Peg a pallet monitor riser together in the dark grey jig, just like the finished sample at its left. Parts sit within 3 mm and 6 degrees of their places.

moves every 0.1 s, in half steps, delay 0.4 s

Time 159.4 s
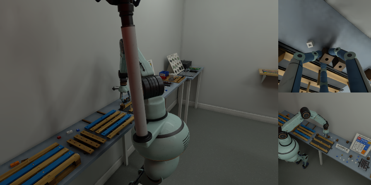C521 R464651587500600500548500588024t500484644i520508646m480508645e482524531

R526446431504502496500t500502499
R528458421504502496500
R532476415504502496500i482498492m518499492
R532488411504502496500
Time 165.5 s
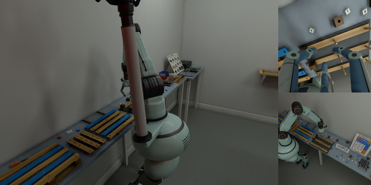C521 R476632574503600503599497511050t500467646i529516646m471516647e489504515

R493510554500536502500
R491520550498532502500
R491532546498530502500
R495538534500522502500
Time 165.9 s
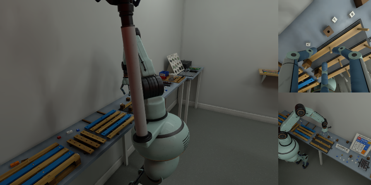C521 R474632585502600501599499484050t500467646i529516646m471516647e489510522

R498538516502512500500
R500528504502504500500
hold
R500502500
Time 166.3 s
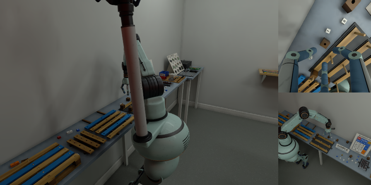C521 R472637596501600499591499459050t500467646i529516646m471516647e488520530

R500500500
hold
R500510500
R500530502
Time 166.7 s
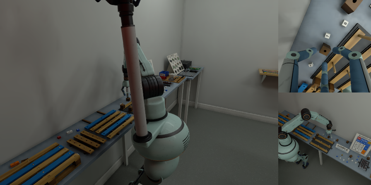C521 R472643598500600500589500454050t500467646i529516646m471516647e488525533

R500540502
R500540500
R498528500
hold
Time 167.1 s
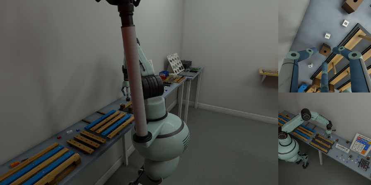C521 R472644598500600500589500454050t500467646i529516646m471516647e488525533

R500502500
Rt500505500i495497500m506497500
Rt500511500i490494500m511494500
Rt500511500i490494500m511494500
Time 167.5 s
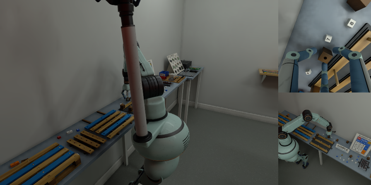C521 R472651599500600500589500455050t500467646i529516646m471516647e487530536

Rt500501500i498499499m503498499
Rt500504498i493497497m507496496
Rt500507496i487494494m513493493
Rt500512495i483491492m516491492
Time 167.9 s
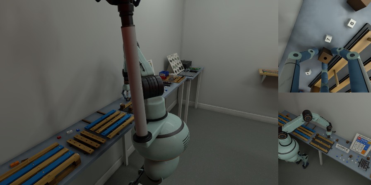C521 R472652599500600500589500455036t500474646i523513647m477513647e487530536

Rm516493493
Rt500508497i484493493
hold
hold
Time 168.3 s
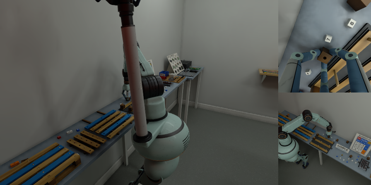C521 R472652599500600500589500455029t500479645i521511646m480510645e487530536

R502484498
R502466494
R506450486500502500500
R512438480
R519432470502504498500
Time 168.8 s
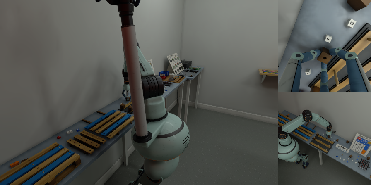C521 R472652599500600500589500455028t500479645i521510646m480509645e487530536

R523436461502506498500
R527460453500504498500
R529488453500502498500
R523500461500502498500
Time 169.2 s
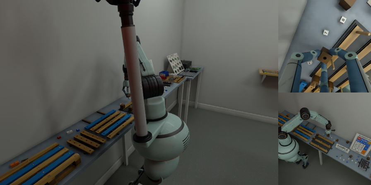C521 R474640595500600501589500453028t500479645i521510646m480509645e489521531

R515500472
R508500486i484494493m516495493
R502500496
hold
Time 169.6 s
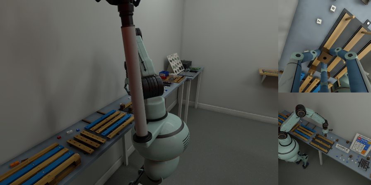C521 R480632585501600502587500451028t500479645i521510646m480509645e491510523

hold
R500512500498502500500
R500522502
R500522502
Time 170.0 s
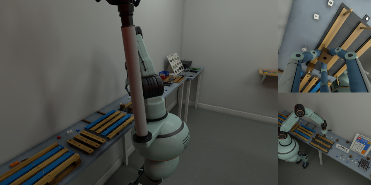C521 R481632583502600502587500451028t500480645i521510646m480510645e492508521

R500518500
R500518500
R498522500
R500534500
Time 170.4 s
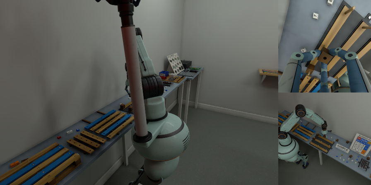C521 R481636583502600501586499450028t500480645i521510646m480510645e492509522

R500544500
R500542502
R500534500
R500518500i483495493m517495493
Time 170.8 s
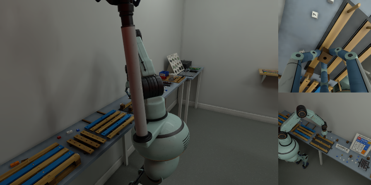C521 R481640583502600501587499450028t500480645i521510646m480510645e491512524

R500506498
hold
R500502500
Rt500505498i487496495m513496495
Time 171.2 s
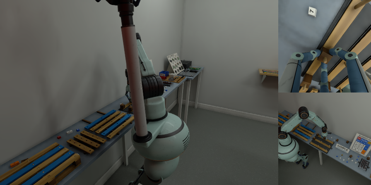C521 R481649583502600501587499450028t500480645i521510646m480510645e490517529

Rt500502500i495498499m504499499
Rt500499500i501500500m499500500
Rt500497500i503501500m497502500
Rt500495500i504503500m496503500
Rt500492501i505504500m495505500
Ri503504500
Rt500495501
Rm499501501
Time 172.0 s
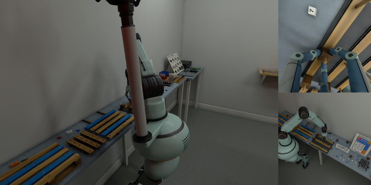C521 R481649583502600501587499450031t500478645i523511646m479510646e490517529

R500498500
hold
R500498500
R500494500t500497501i502501501m498501500
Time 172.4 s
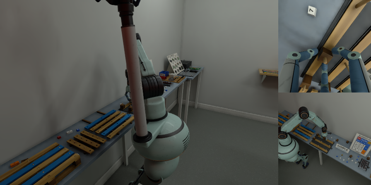C521 R481649583502600501587499450045t500470646i527515646m474515646e490518529

R500478500
R498462498t500498500
R490444486498490500500
R481436472498480500500
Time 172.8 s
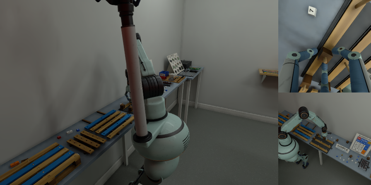C521 R481648583502600501587499450045t500470646i527516646m473515647e490517529

R473450459498472498500
R467470451500466498500
R463486449498466500500
R461492449498466500500
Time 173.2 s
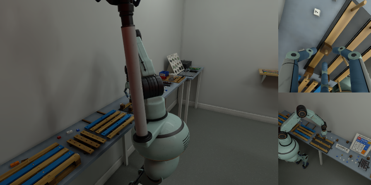C521 R480641582502600501588499452050t500467647i528516647m472516647e490512524

R463496451498466500500
R463500449498464500500
R463500449498464500500
R463500447498464500500
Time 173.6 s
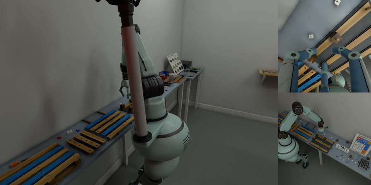C521 R472632570502600501597498478050t500467646i528516647m472516647e488504515

R465500449500466500500
R465500449500464500500
R463500449498464500500
R463500449498464500500
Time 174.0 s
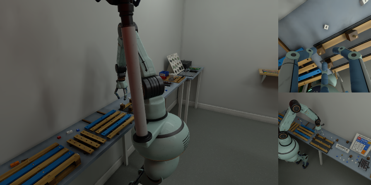C521 R464632559502600501600498505050t500467646i528516647m472516647e484501509

R463500449498466500500
R463500449498466500500
R463500449498464500500
R463500449498464500500
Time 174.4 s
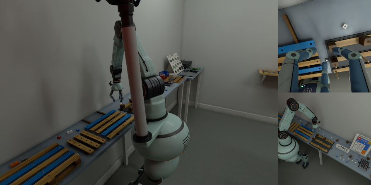C521 R456632547502600501595498532050t500467646i528516647m472516647e481499503

R465500449498466502500
R465500449500466502500
R465500449500466500500
R463500449498466500500
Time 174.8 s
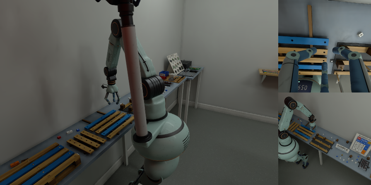C521 R448632536502600501582498557050t500467646i528516647m472516647e477497498

R463500451498466500500
R463500449498464500500
R463500447498464500500
R463500449498464500500
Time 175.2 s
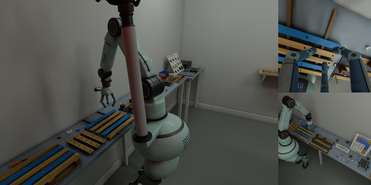C521 R440632525502600501564498577050t500467646i528516647m472516647e474496492

R465500449500464500500
R465502449500466502500
R463500449498466502500
R463500449498466500500
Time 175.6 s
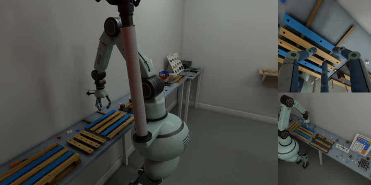C521 R432632513502600501541498591050t500467646i528516647m472516647e471496487

R463500449498464500500
R463500449498464500500
R465500449500466500500
R465500449500466500500
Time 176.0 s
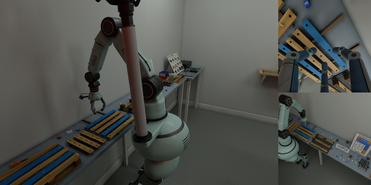C521 R424632502501600501515499599050t500467646i528516647m472516647e467496482

R465500449498464500500
R463500449498464502500
R463500449498466502500
R463500449498466500500
